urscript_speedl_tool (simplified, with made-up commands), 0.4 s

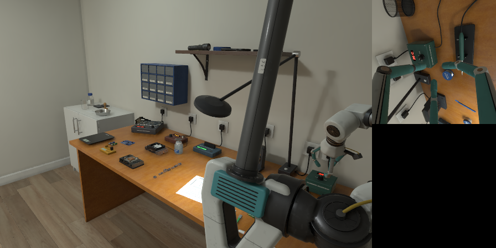R 607 460 905, 28 81 51, -93 37 -8, 39, tips 0 -26 200, 23 13 200, -23 13 200. Base. Camera 1415, 1 29 96, 100 -2 0

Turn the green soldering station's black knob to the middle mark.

speedl(in_tool([-0.014, -0.016, 0.035, -0.05, 0.06, 0.00]), a=5)
rq_move(197)
set_thumb([0.000, 0.000, 0.000])
set_index([0.000, 0.000, 0.000])
set_middle([0.000, 0.000, 0.000])
set_base([0.000, -0.001, 0.000])
